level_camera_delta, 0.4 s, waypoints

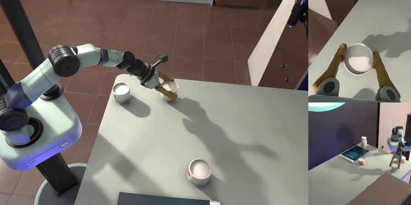R 66 701 662, 73 68 8, 11 0 -99, 67. Camera 756, 0 77 64, 100 0 0

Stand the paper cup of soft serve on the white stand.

R505450478500504500499
